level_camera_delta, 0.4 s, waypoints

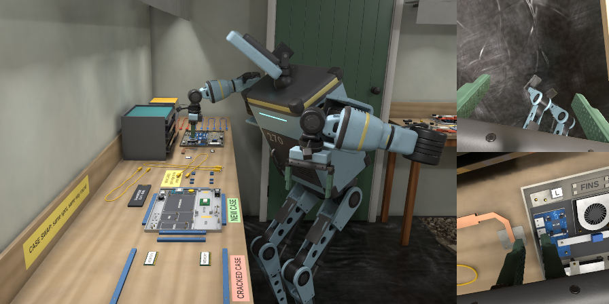R -181 525 2099, -6 100 0, -1 0 100, 22. L 240 439 1115, 0 100 0, -86 0 51, 110. Base. Camera 591, 0 28 96, 100 -1 0

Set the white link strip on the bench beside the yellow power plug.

R527501593500501495502 L500500500 B500500500
